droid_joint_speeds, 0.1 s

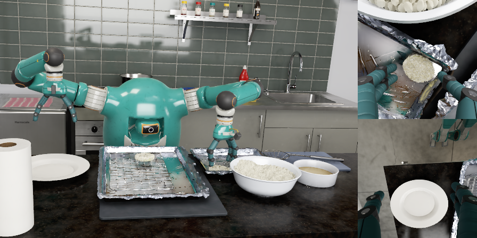R joints 120 108 -64 115 118 -109 -50, 371 -376 168, 1 0 -100, 0 100 0, 126, tips 0 -75 146, 12 74 147, -12 74 147. L joints 124 73 -90 91 -73 88 -20, 548 249 50, 0 0 -100, 44 -90 0, 78, tips 0 48 146, 12 -48 147, -12 -47 147. Torso joints 398. Camera 1933 -184 565, -95 18 -24, 17 98 5

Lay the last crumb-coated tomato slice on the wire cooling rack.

[0.00, 0.00, 0.00, 0.00, 0.00, 0.00, 0.00, 0.00, 0.000, 0.000, 0.000, 0.000, 0.000, 0.000, 0.000, 0.000, 0.000, -0.03, 0.00, 0.00, 0.05, -0.02, -0.04, 0.04, 0.38, 0.000, 0.000, 0.000, 0.000, 0.000, 0.000, 0.000, 0.000, 0.000, 0.000]
